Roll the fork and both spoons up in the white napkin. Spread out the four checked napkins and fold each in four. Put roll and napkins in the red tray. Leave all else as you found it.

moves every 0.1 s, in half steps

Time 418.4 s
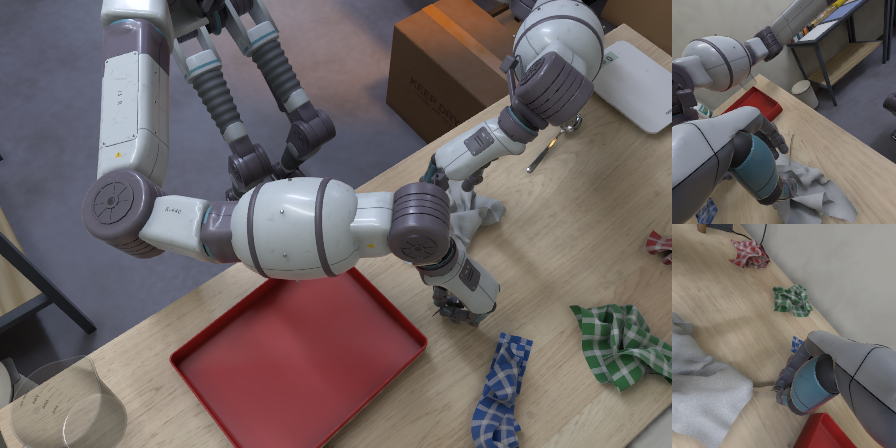C561 R544730340483598508587519454000t520547653i530564655m506560650e420696363 L547717390500600500590500544044t521475653i529410654m506410655e603700498

R502498500501502506500 L499476508500472502500
R502498498501500506500 L499474510500470502500
R500498496501500508500 L497474510500468500500
R500496498501500510500 L495474510500468500500e513480529
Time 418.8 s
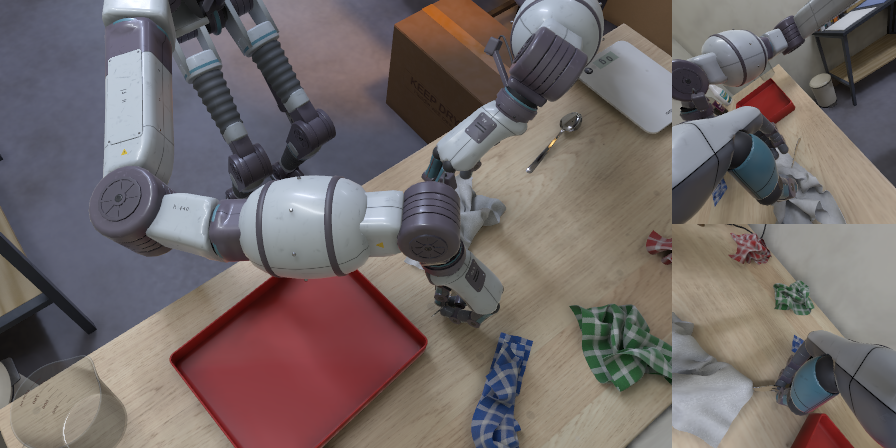C561 R544729340479597509586523454000t520547653i530565655m506560650e423695363 L547712392500600501578500563044t521475653i529410654m506410655e606698503

R502496500503502510500 L495476508498470500500e512478525
R504496500503502512500 L495478508498472500500e508482519
R504500498504500516500 L493480507500474500500e508486519
R504498498506500523500 L491480509500472500500e507482515
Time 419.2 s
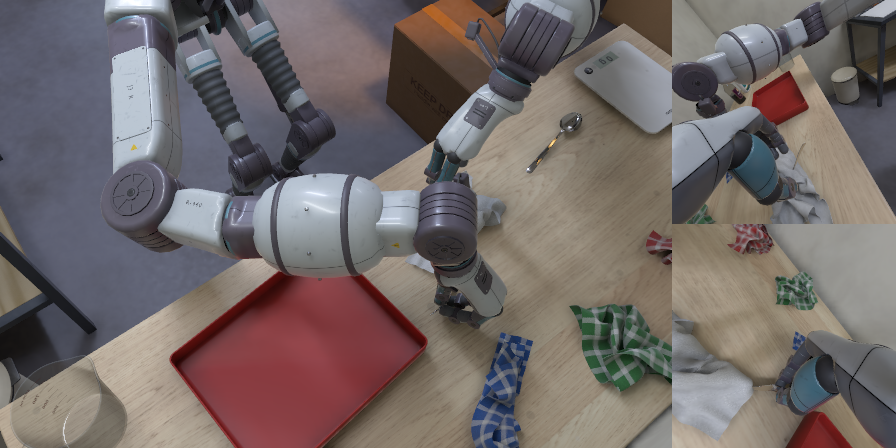C561 R544729340472595512583531454000t521547653i530565655m506560650e429692364 L546708393500600500565500576044t521475653i529410654m506410655e608693507

R506498499507500529500 L491480509500472500500e507482515
R506496499509500531500 L491478509498472502500e505482513
R508496499509500533500 L491478509498472500500
R506498499509500535500 L491480509500472500500
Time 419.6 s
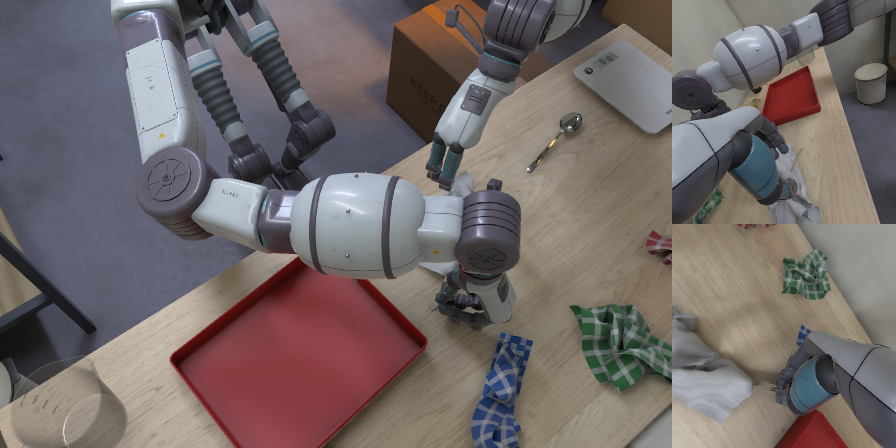C561 R544728340451585519574552457000t522547653i530565655m506559650e443686367 L544703395500600500545500589044t521475653i529410654m506410655e609690510

R506498499507498533500i499485493 L489484507500476500500
R506498499507498531500 L491486505500480500500
R504500500506500525500 L491488505500484500500
R504500500504500520500 L495490506500488500500
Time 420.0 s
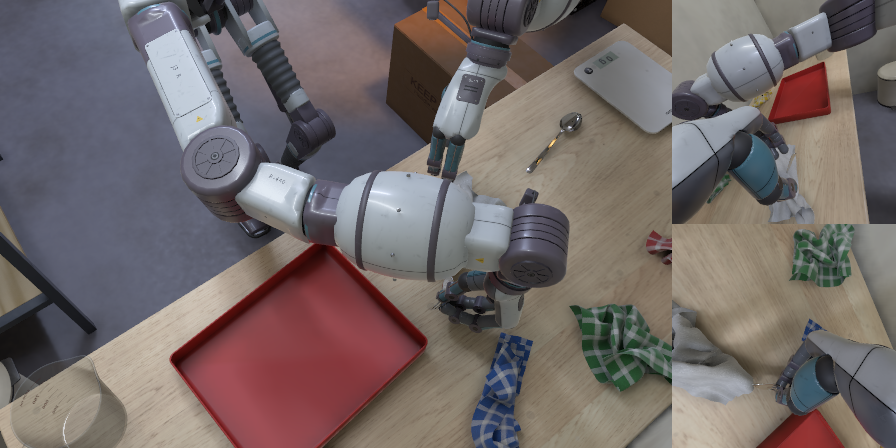C561 R544727340434571524561569461000t522547653i528565654m506559650e459682373 L542700396500600500531500595044t521475653i529410654m506410655e609687510

L496496504500492500500
hold
hold
hold
